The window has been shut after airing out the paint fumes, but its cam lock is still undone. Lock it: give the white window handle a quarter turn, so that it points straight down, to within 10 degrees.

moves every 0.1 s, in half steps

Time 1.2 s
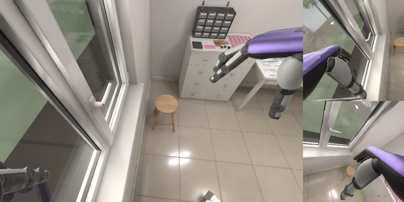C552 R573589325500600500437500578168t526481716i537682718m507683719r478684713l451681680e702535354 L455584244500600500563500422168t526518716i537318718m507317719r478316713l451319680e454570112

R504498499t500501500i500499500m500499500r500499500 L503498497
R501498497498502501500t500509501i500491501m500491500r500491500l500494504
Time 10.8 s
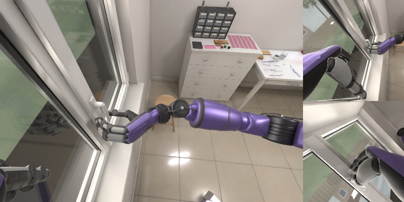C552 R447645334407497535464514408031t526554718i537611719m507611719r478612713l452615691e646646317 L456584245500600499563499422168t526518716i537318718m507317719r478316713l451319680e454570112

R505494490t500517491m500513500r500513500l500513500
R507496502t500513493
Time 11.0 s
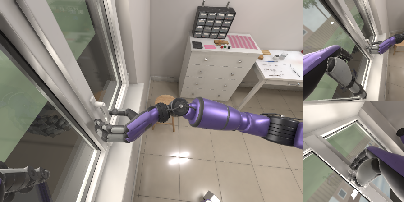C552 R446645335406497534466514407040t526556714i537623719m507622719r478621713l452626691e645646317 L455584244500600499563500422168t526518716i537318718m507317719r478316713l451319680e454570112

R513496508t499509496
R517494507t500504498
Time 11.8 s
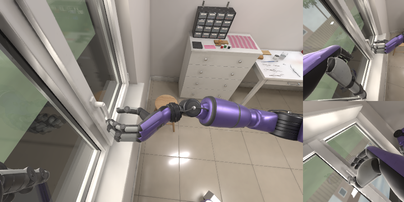C552 R462645336407497536464513408054t526544717i537624719m507624719r478625713l452628691e661650326 L456584244500600499563499422168t526518716i537318718m507317719r478316713l451319680e454570112

R587496494
R576496494
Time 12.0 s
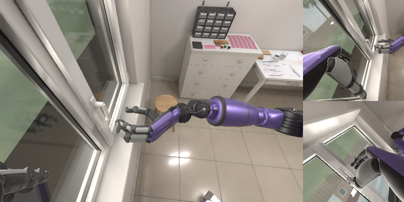C552 R472645335407497536464513408058t526540718i537624719m507624719r478625713l452628691e671651331 L456584244500600499563499422168t526518716i537318718m507317719r478316713l451319680e454570112

R558496495
R539496497
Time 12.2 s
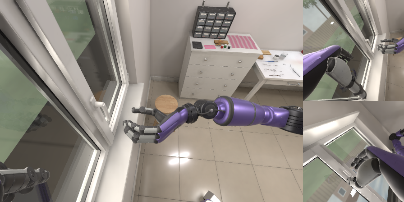C552 R479645334407497535464514408058t526540718i537624719m507624719r478625713l452628691e678652333 L456584244500600499563499422168t526518716i537318718m507317719r478316713l451319680e454570112

R518496498
hold
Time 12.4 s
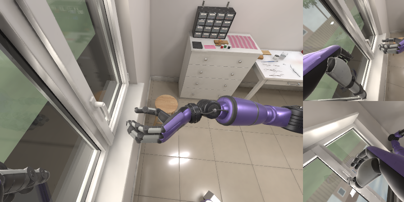C552 R481645334406497535465514407058t526540718i537624719m507624719r478625713l452628691e681652334 L456584244500600499563499422168t526518716i537318718m507317719r478316713l451319680e454570112

hold
R502496499
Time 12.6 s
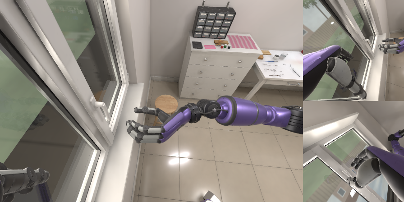C552 R481645334406497535465514407058t526540718i537624719m507624719r478625713l452628691e680652333 L455584244500600499563500422168t526518716i537318718m507317719r478316713l451319680e454570112

R504496499500500500500
hold
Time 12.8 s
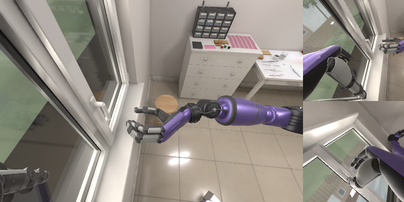C552 R481645335406496535465514407058t526540718i537624719m507624719r478625713l452628691e680652333 L455584244500600499563500422168t526518716i537318718m507317719r478316713l451319680e454570112

hold
hold
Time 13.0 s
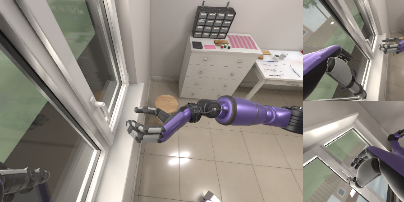C552 R481645335406497535465513407058t526540718i537624719m507624719r478625713l452628691e680653333 L456584244500600499563500422168t526518716i537318718m507317719r478316713l451319680e454570112

hold
hold
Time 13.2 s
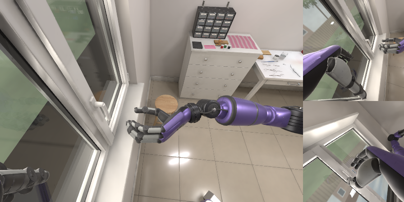C552 R481645335406497535465513407058t526540718i537624719m507624719r478625713l452628691e680653333 L455584244500600499563500422168t526518716i537318718m507317719r478316713l451319680e454570112

hold
hold
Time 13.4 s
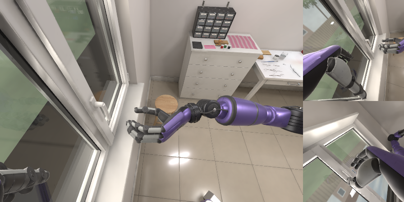C552 R481645335406496535465513407058t526540718i537624719m507624719r478625713l452628691e680653333 L456584244500600499563500422168t526518716i537318718m507317719r478316713l451319680e454570112

hold
hold
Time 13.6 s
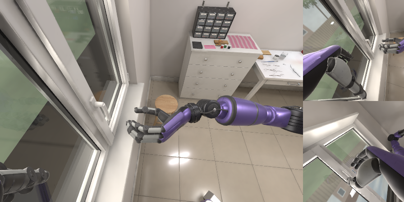C552 R481645335406497535465513407058t526540718i537624719m507624719r478625713l452628691e680653333 L455584244500600499563500422168t526518716i537318718m507317719r478316713l451319680e454570112

hold
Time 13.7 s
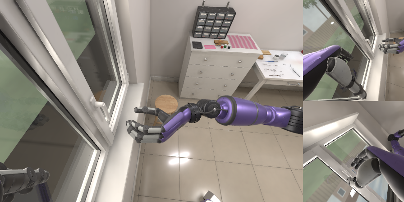C552 R481645335406497535465513407058t526540718i537624719m507624719r478625713l452628691e680653333 L455584244500600499563500422168t526518716i537318718m507317719r478316713l451319680e454570112

hold
hold
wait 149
done
